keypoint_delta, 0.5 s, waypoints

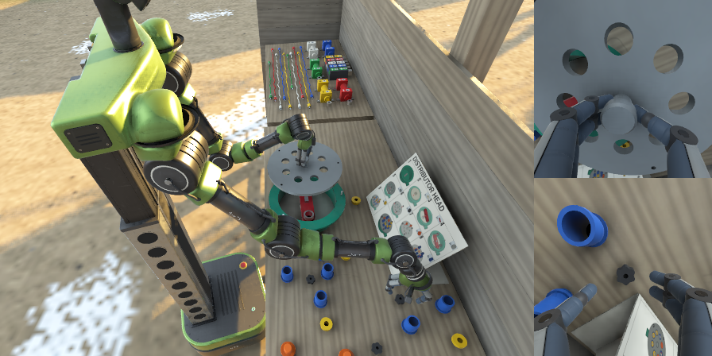R 394 1009 397, 0 100 0, -88 0 48, 72, tips 0 -45 145, 12 44 146, -12 44 147. L 103 881 942, -2 100 -3, 48 4 87, 22, tips 0 18 143, 12 -21 146, -12 -21 146. Base. Camera 1888, -5 72 69, 100 7 0

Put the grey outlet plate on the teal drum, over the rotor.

R500500499496500503504500499t500500500i500499501m500501500 L499510379493500485507501511t500468483i500530485m500532485 B500500500
